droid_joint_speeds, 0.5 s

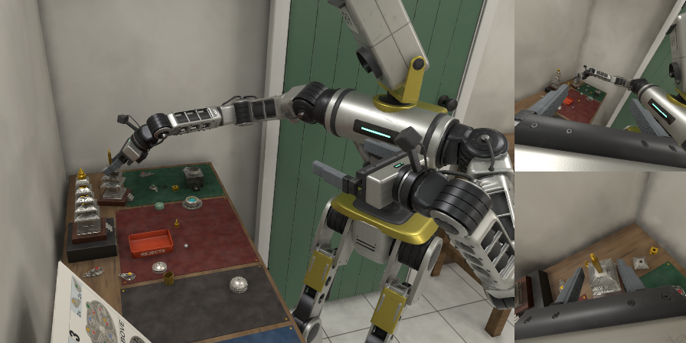R joints -25 66 29 88 -144 54 45, 392 -701 120, 48 -56 -68, -76 -65 1, 60. L joints 58 31 -20 92 -50 84 -35, 420 88 441, -25 -97 -7, -96 24 12, 110. Torso joints 423. Base. Camera 1032 393 750, -69 -56 -46, -65 76 6

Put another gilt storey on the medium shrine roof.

[-0.26, -0.17, 0.41, 0.39, -0.02, 0.27, -0.07, 0.69, 0.00, 0.00, 0.00, 0.00, 0.00, 0.00, 0.00, 0.00, 0.000, 0.000, 0.000, 0.000]
